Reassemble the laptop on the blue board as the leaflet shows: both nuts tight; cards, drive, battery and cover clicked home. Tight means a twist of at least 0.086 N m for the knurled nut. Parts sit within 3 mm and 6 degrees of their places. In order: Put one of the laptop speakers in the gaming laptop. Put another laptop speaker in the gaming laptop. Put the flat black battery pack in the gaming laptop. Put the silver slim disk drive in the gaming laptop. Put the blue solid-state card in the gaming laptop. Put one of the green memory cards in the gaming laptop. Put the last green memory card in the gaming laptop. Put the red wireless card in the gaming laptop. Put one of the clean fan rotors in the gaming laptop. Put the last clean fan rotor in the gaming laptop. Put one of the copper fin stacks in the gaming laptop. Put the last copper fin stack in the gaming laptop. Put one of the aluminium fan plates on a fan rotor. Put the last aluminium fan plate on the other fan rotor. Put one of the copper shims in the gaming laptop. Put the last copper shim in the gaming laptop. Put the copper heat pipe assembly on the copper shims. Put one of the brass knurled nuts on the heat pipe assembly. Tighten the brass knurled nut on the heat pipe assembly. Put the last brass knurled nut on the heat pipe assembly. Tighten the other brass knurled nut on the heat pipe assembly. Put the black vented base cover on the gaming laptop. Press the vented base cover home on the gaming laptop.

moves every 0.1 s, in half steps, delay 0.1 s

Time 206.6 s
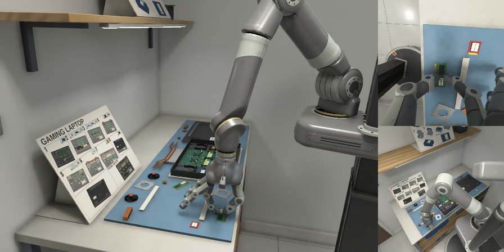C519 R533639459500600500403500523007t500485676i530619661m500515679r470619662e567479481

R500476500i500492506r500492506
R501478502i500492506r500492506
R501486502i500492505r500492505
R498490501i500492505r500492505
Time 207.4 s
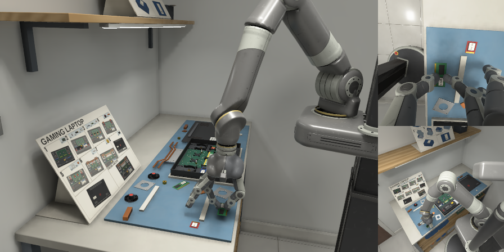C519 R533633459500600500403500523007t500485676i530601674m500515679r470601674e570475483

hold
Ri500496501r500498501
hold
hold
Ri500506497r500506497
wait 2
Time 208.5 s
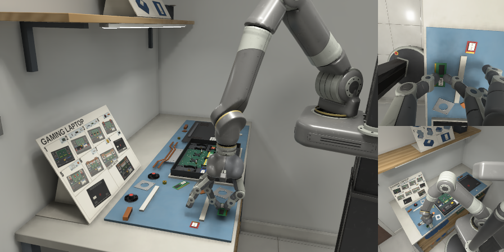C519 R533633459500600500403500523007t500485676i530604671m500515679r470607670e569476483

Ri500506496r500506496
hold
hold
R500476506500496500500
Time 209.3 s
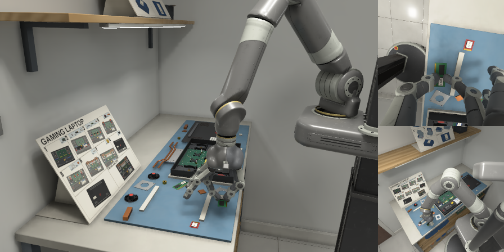C519 R532626468500600500400500493007t500485676i530611667m500515679r470614666e572470493

R493496583500414500500
R493500585499414498500
R491500584499414498500
R491502586502414499500
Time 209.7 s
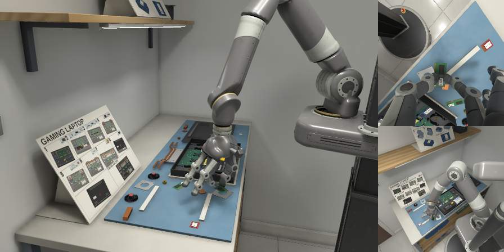C519 R531626484500600499421500439007t500485676i530611667m500515679r470614666e571470511

R493500585502414499500
R493500583500414500500
R491500584500416500500
R493500583500416500500
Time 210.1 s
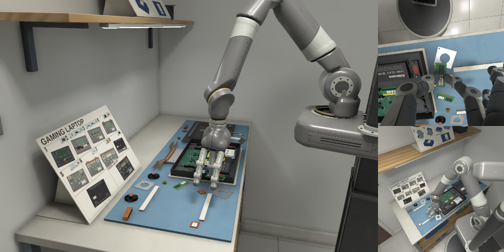C519 R530626503501600500475500403007t500485676i530611667m500515679r470614666e573471529

R492500581500416500500
R492500579500420500500
R493500577500422500500
R493500577500422500500
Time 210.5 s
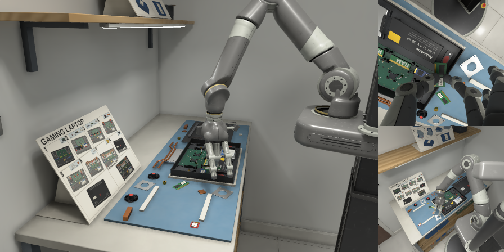C519 R528626521501600500537499407007t500485676i530611667m500515679r470614666e577474545

R493500577500420500500
R493502577500422500500
R492502575501424502500
R494506564501434502500
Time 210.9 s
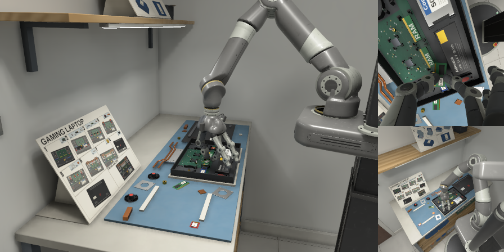C519 R527626538501600500584499445007t500485676i530611667m500515679r470614666e584478559

R496512545500450500500
R497518526500468500500
R499520513
R499516504
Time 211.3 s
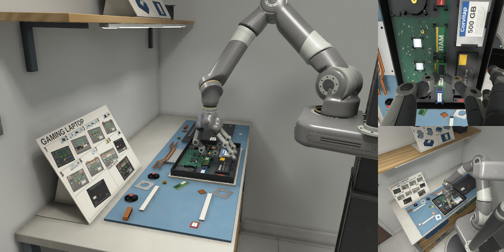C519 R526629547501600499597499476007t500485676i530611667m500515679r470614666e585483565

R500512500
R500508500
R500502500500500500500
hold
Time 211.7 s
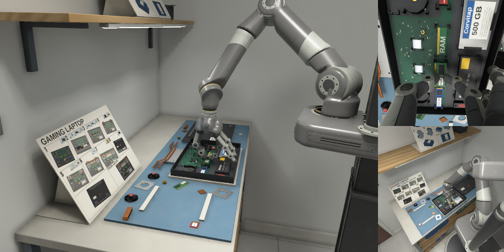C519 R526631548500600500597500476007t500485676i530611667m500515679r470614666e583484566

hold
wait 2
R502502501501498502500
R503504503e504502505
R503510503e498506507
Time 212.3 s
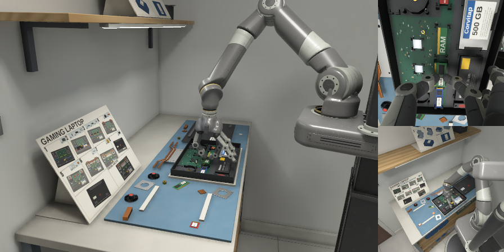C519 R526632548500600500597500476007t500485676i530611667m500515679r470614666e584484566

R501514502e493510504
R500510500e494506500
Re498502499
hold
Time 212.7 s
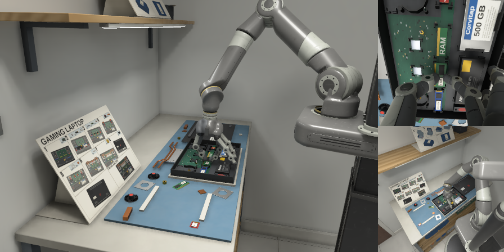C519 R527634548500600500597500477007t500485676i530611667m500514679r470614666e583485566

hold
hold
R500508500
R500516500
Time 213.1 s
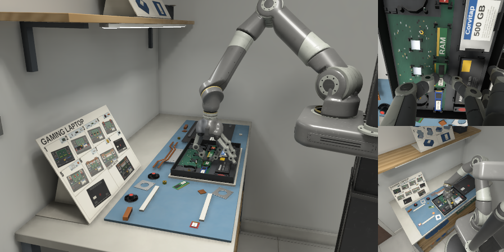C519 R527634548499600500597500476006t500485676i530611667m500513678r470614666e582485567

R500520500
R500526500t500504498i500506496m500492497r500506496
hold
Rt500504499
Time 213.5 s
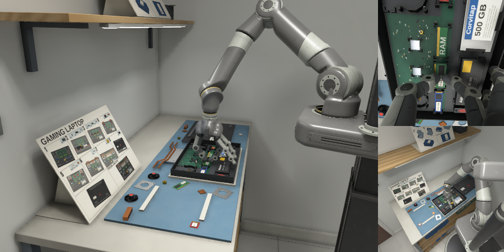C519 R526635548500600500597500476003t500486675i530614665m500513677r470615665e582486567

R502516499i500506496r500505496
R502506499i500505496r500503498
R502500499t500502500i500505496m500495499r500502498
R500496500i500505496r500502498
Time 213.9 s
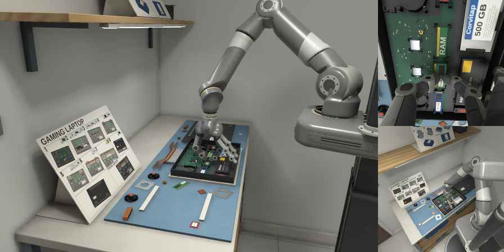C519 R527634548500600500597500476003t500486675i530620661m500512677r470621661e582486566

R500494500i500503497r500502498
R500492500i500503498r500502498
Ri500503498
Ri500502499r500502498
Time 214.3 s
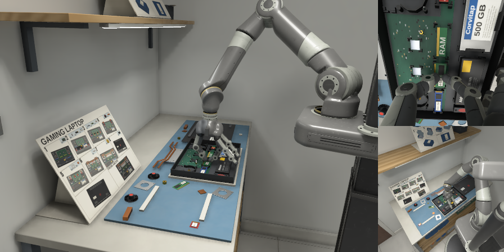C519 R527634548500600500597500476004t500485676i530625657m500513678r470618663e582485566

Ri500502498r500502498
hold
hold
Rt500502500i500501500m500497499r500502498
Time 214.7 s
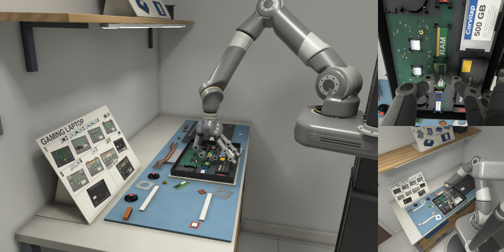C519 R527634548500600500597500476005t500485676i530627655m500513678r470615665e582485566

Rt500501500i500499501m500500499r500501499
Rt500498500i500498502m500501500
Rt500497500m500503500
Rt500495500m500503500r500504497
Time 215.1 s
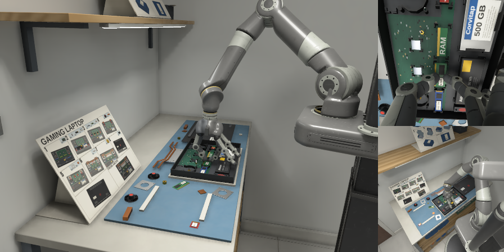C519 R526633548499600500597501477008t500484676i530625656m500515679r470613667e583485566

Rm500504500r500507494
Rr500510492
Rm500501499r500509492
Rr500509493
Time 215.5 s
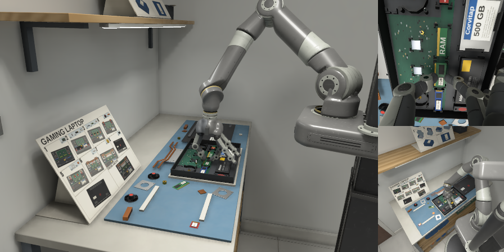C519 R527633548500600500597500476015t500480676i530625657m500518679r470618663e583485566

Rr500505496
R500494500r500505496
R500482500r500503497
R500476500
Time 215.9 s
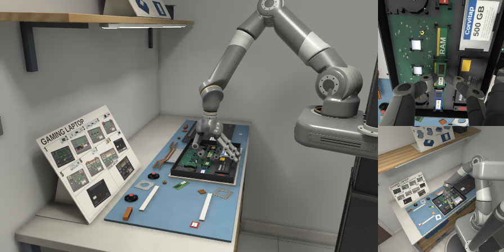C519 R527632548500600500597500476015t500480676i530625657m500518678r470623658e584484566

R502480499
R502488499
R500492500
R500494500
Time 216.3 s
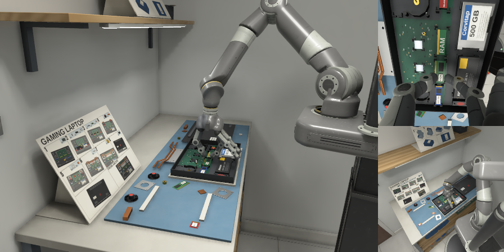C519 R527628548500600500597500476015t500480676i530625657m500518678r470625657e586482565

hold
hold
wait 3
R488492481500504500500
R473486458500512500500
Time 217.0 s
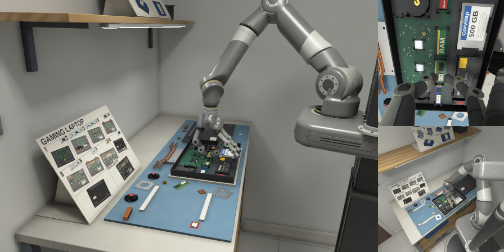C519 R527628548500600500597500476015t500480676i530625657m500518678r470625657e585481565

R455488430502522499500
R442496408502528499500
R437502395500532500500
R436500394500532500500e439522447
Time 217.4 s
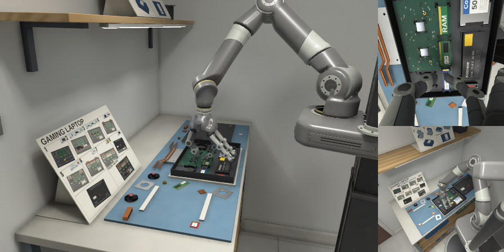C519 R516626531500600501591500459015t500480676i530625657m500518678r470625657e574483554

R437500397500530500500
R444502406501528502500
R459514429499522502500
R473524456499514502500
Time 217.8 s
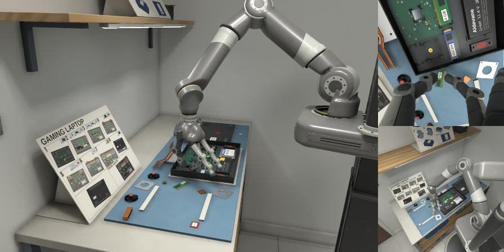C519 R502627509500600501580501440015t500480676i530625657m500518678r470625657e562488543

R486526481
R494522493500502500500
R499516498
R500508500
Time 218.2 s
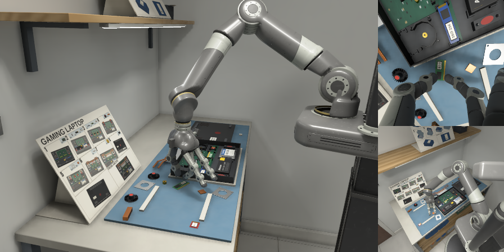C519 R499632505500600501576500435015t500480676i530625657m500518678r470625657e558492541

R501504502
hold
hold
hold
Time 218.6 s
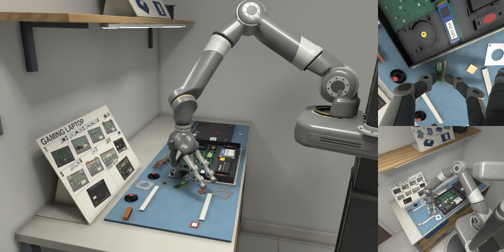C519 R499633505500600501577501436015t500480676i530625657m500518678r470625657e558493541

hold
R500502500
R501506502498500501500
R502508501
R502510501
R500514500
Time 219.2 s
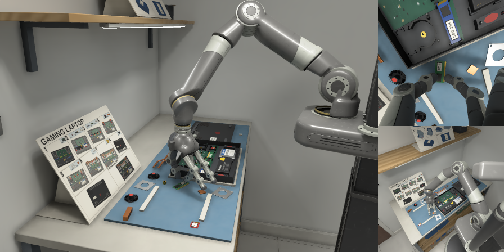C519 R499634506500600500576500436015t500480676i530625657m500518678r470625657e557493541

R500518500
R500520500
R500518500
hold
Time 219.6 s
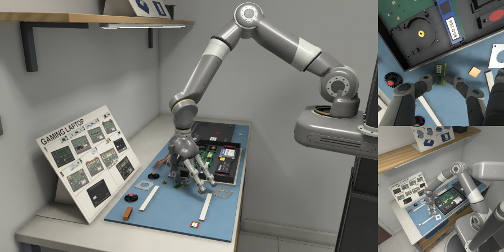C519 R499638505500600500577500436015t500480676i530625657m500518678r470625657e555496541

hold
Rt500505500m500496500
hold
Rt500506500m500496500
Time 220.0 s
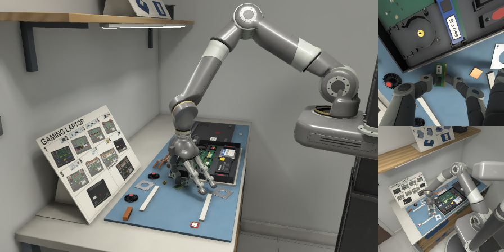C519 R499639506499600500577501436011t500482676i530625657m500516678r470625657e555496541

R502504499t500506499m500495500
Rt500507499m500495500
Rt500507499m500495500
Rt500505498i500499501m500496498r500499501
Rt500508496i500496504m500491495r500494505
R502504499t500511495i500491507m500487494r500493506
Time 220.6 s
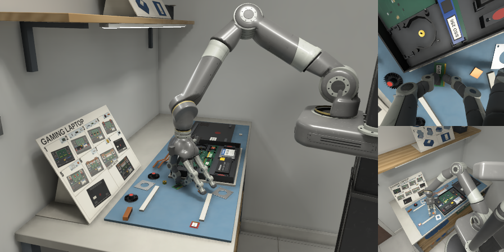C519 R499638506499600500577501436006t500484677i530625657m500513679r470624657e555496541

R502492499i500491508r500493506
R500476500i500492506m500491497r500492506
R502474499i500492506r500492506
R502482499i500492506r500492506
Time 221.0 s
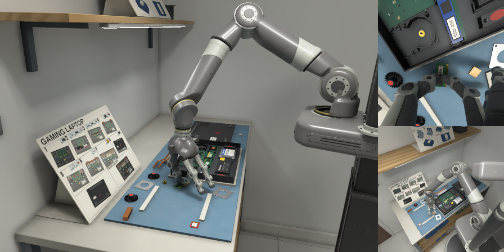C519 R499636506499600500577500436000t500488675i530615665m500509676r470615665e557494541

R500488500i500492505r500492505
R500492500i500493505r500492505
Ri500496502r500492505
Ri500496502r500492504
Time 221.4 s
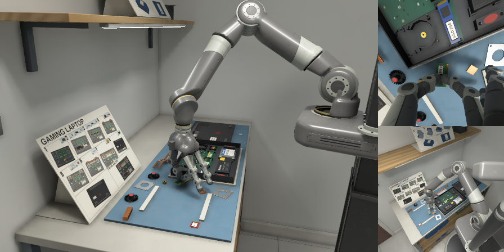C519 R499633506500600500577500436000t500488675i530607671m500509677r470606671e558493541

Ri500501499r500494503
hold
Rr500496502
Rr500496502
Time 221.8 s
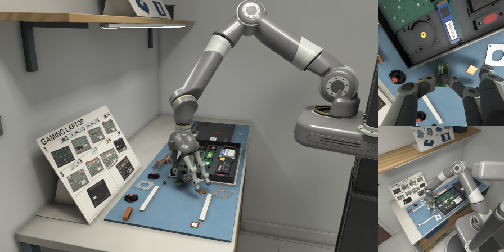C519 R499633506500600500577500436000t500488675i530602674m500509677r470599674e558493541

hold
Rr500497501
R500496500
R502478506500504500500
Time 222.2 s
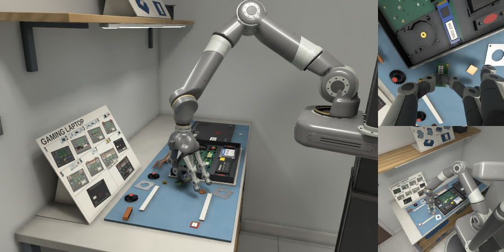C519 R499633505500600500577500436000t500488675i530603674m500509677r470594677e558492541

R506460515500512500500
R516462535500538500500
R526476553500566500500
R531490564498580501500
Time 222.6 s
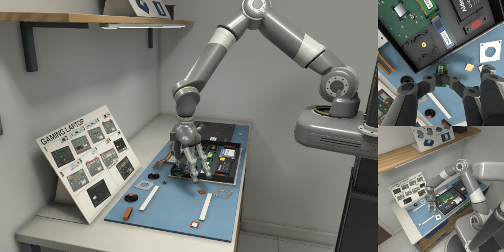C519 R503626512499600500555500417000t500488675i530603674m500509677r470594677e564485543

R532496568498584501500
R533500570499584498500
R533500570499584498500
R532500568500582500500
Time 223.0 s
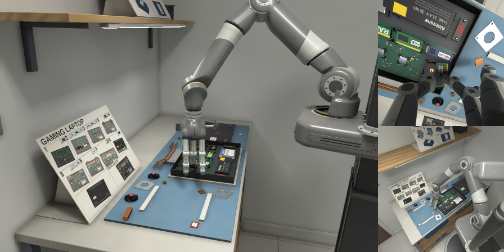C519 R510626528499600499493499400000t500488675i530603674m500509677r470594677e571480545

R532500568500582500500
R534500567500584500500
R533500570500584500500
R534500569500582500500
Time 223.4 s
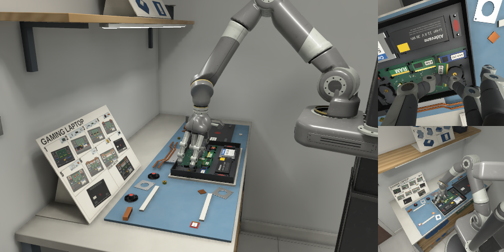C519 R518626543499600500434499425000t500488675i530603674m500509677r470594676e575476545

R533498570500582500500
R532500568500582500500
R532500568500582500500
R531500564500578500500
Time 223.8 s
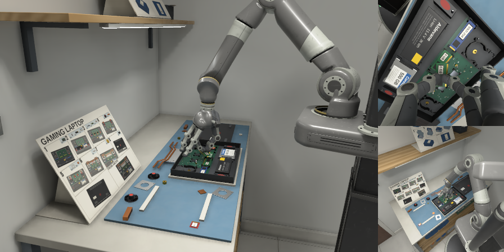C519 R525626558498600500402499479000t500488675i530603674m500509677r470594677e579473547

R529504558500570500500
R520512542500554500500
R512516526500534500500
R506518513502516499500
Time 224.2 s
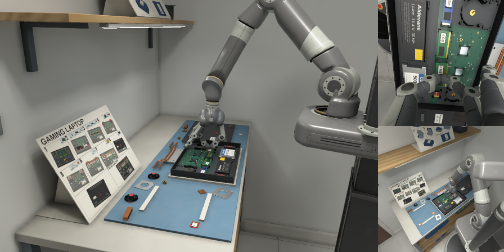C519 R530628567499600500402498522000t500488675i530603674m500509677r470594677e579474548

R504518505
R500514500
R500508500
R500504500
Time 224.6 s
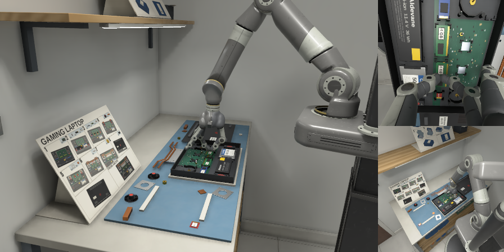C519 R530631568499600501403499523000t500488675i530603674m500509677r470594677e577476549

R499500498501500502500
hold
hold
hold
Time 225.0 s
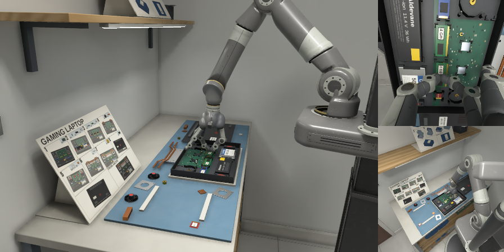C519 R530631568498600502403498523000t500488675i530603674m500509677r470594677e577476548

R504502499498502499500
R505504496
R503510497498500501500
R502516499
R501514502
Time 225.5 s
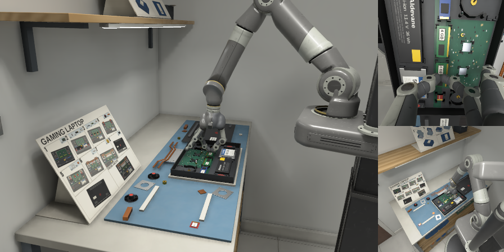C519 R531633567498600500403498524000t500488675i530603674m500509677r470594677e577477550

hold
hold
hold
hold
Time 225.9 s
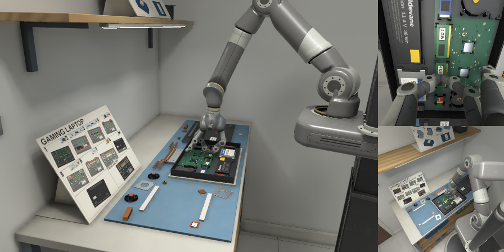C519 R531634568498600500403498524000t500488675i530603674m500508676r470594677e576478550

R500508500
R500516500
R501522498
R502526499
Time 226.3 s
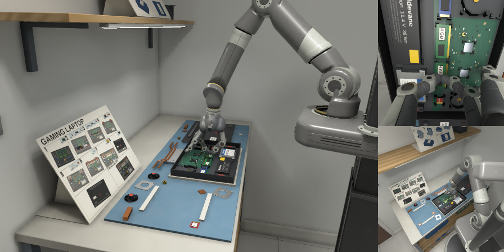C519 R531635568498600500403498524000t500488675i530603674m500508676r470594677e575478550

R502528499
R502526499
R502518499
R502508499
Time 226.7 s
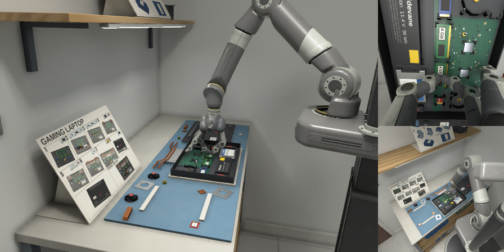C519 R531635568498600500403498524000t500488675i530603674m500508675r470594677e576478550

R502502499
R502498499
R502496499
R502494499
hold
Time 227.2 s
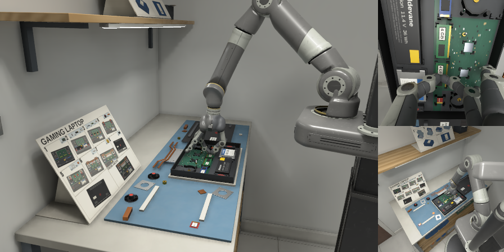C519 R531634568498600500403498524000t500488675i530603674m500508677r470594677e576478550

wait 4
Rt500505497i500503498m500493496r500503498
R500496500t500500499i500513491m500500499r500515492
Rt500494500i500520485m500507501r500517491
Rt500492501i500518487m500510502r500523486
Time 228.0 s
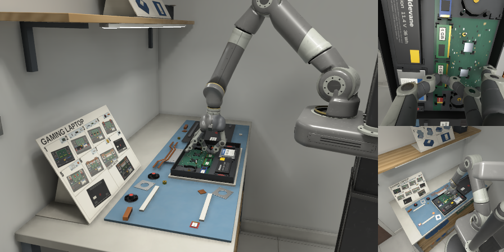C519 R531634568498600500403498524000t500487675i530610669m500509676r470605671e576478550

Ri500512490r500519487
Ri500506495r500514489
Ri500505496
Ri500507494
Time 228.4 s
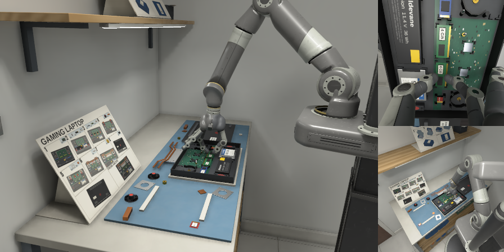C519 R531634568498600500403498524014t500480676i530620661m500518678r470622659e576478550

Rt500499500i500505496r500503497
Ri500503497
hold
hold
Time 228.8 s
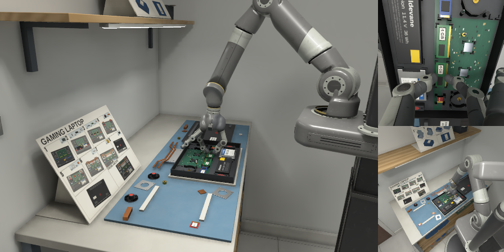C519 R531634568498600500403498524015t500480676i530624657m500518678r470622659e576478550

hold
R500498500
R500486500e511492503
R500476500
R501478502
